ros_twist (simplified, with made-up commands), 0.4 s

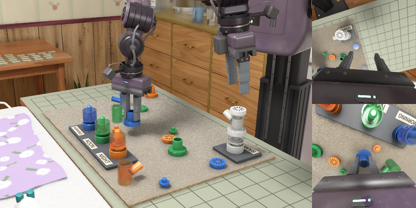R 574 -155 928, 0 0 -100, 13 -99 0, 25. L 579 190 1100, -11 9 -99, 61 79 0, 61. Base. Camera 1348 631 1371, -70 -62 -35, -67 74 1

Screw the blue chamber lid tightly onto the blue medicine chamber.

right_twist: {linear: {x: 0.067, y: -0.103, z: 0.101}, angular: {x: 0.00, y: -0.01, z: 1.38}}
right_gripper: {position: 0.019}
left_twist: {linear: {x: 0.005, y: -0.150, z: -0.075}, angular: {x: 0.38, y: 0.26, z: -1.49}}
left_gripper: {position: 0.058}
cmd_vel: {linear: {x: 0.000, y: 0.000}, angular: {z: 0.000}}
